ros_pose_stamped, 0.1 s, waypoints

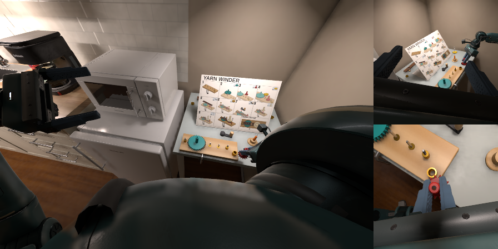R 228 -404 912, 51 4 -86, 8 -100 1, 14. L 413 51 1260, -2 -100 -7, -92 4 -38, 110. Base. Head -28 49. Camera 98 -36 1422, 59 -31 -75, -46 -89 0
right_pose: {position: {x: 0.2278, y: -0.4039, z: 0.9122}, orientation: {x: -0.963, y: -0.040, z: -0.265, w: 0.007}}
right_gripper: {position: 0.0140}
left_pose: {position: {x: 0.4126, y: 0.0514, z: 1.2599}, orientation: {x: 0.401, y: -0.611, z: 0.563, w: 0.386}}
left_gripper: {position: 0.1100}
base: {forward: 0.0000, left: 0.0000, turn_left: 0.000}
head: {pan: -0.480, tilt: 0.849}

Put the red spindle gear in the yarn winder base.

right_pose: {position: {x: 0.2642, y: -0.3761, z: 0.9152}, orientation: {x: -0.960, y: -0.091, z: -0.265, w: 0.021}}
right_gripper: {position: 0.0000}
left_pose: {position: {x: 0.4130, y: 0.0511, z: 1.2593}, orientation: {x: 0.402, y: -0.611, z: 0.563, w: 0.386}}
base: {forward: 0.0003, left: 0.0005, turn_left: 0.000}
head: {pan: -0.478, tilt: 0.843}
